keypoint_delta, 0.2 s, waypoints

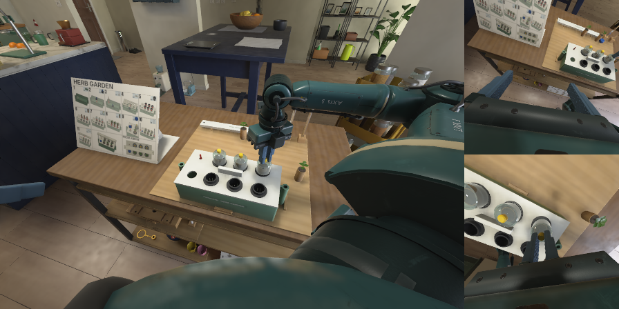R 101 373 375, 0 100 0, 91 -1 41, 13. L -352 214 159, 13 70 70, 99 -1 -17, 110. Base. Head -35 44. Camera 533, 0 69 72, 100 0 0

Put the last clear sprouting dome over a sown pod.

R500504500511499505488500495 L500500500
